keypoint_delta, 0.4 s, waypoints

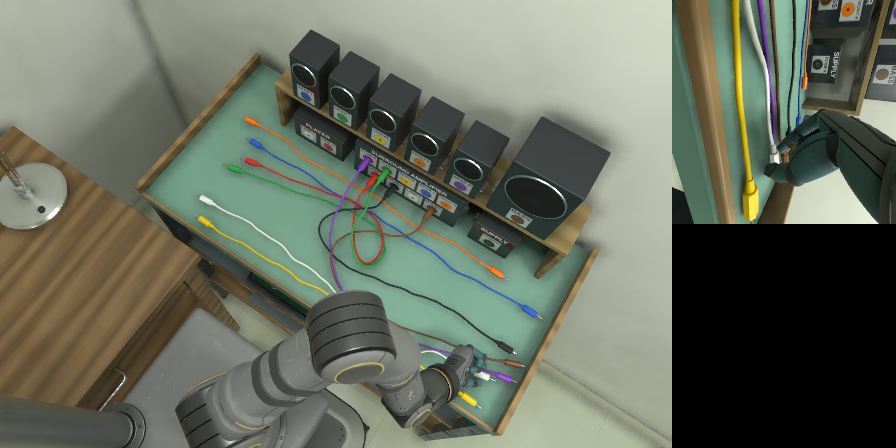R 270 1049 133, 66 71 -22, 36 -5 93, 8, tips 13 25 105, 13 55 105, 5 36 62. Base. Camera 1062, 0 92 38, 100 0 0

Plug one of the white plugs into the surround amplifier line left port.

R500503500503499508497500493t499508500i500492500m500500500 B500500500
